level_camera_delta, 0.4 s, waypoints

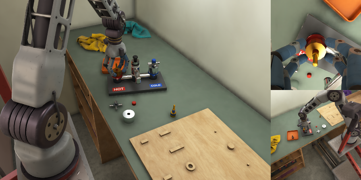R -92 605 886, -1 100 -1, 77 1 64, 35, tips 18 -26 147, 18 26 146, -18 25 147, -18 -26 146. Base. Camera 690, 0 64 77, 100 1 0

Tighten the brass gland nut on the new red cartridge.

R500500500501395500501i500501500m500500500r500500500 B500500500
